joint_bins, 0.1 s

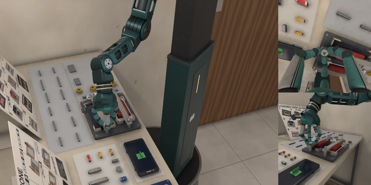R joints -95 19 72 29 -62 131, -8 452 63, 0 0 -100, 73 -68 0, 18, tips 0 -17 153, 15 9 152, -16 9 152. Torso joints 825. Base. Camera -661 1200 1030, 43 -64 -63, -82 -58 3

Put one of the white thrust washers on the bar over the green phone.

128 128 128 128 128 128 28 128 127 128 128 128 128 128 128 128 128 128 128 128
